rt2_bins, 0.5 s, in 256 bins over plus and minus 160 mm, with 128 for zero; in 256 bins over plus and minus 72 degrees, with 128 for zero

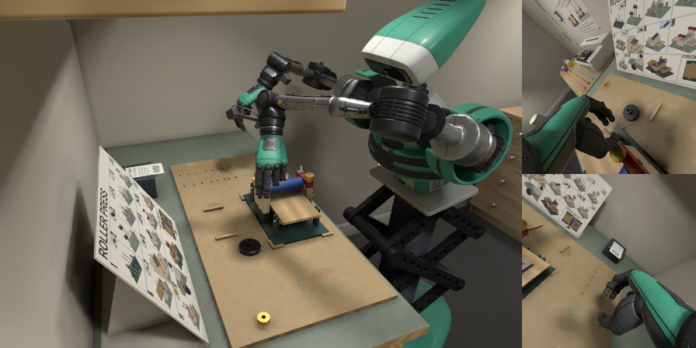R 456 -308 986, 0 0 -100, 100 -1 0, 32, tips 15 24 124, 24 71 125, 6 71 125, -10 41 66, -21 39 59. L 541 36 948, 0 0 -100, -40 -92 0, 23, tips 16 -32 123, 24 -69 126, 6 -69 125, -10 -40 66, -21 -39 59. Base. Camera 831 766 1415, -32 -82 -47, -93 36 1

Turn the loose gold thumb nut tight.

0 128 128 128 128 128 128 169 128 128 128 128 128 128 128 128 128 128 128 128 128 128 128 122 115 128 128 128 128 177 128 133 129 128 128 128 128 128 128 128 128 128 128 128 128 128 128 128
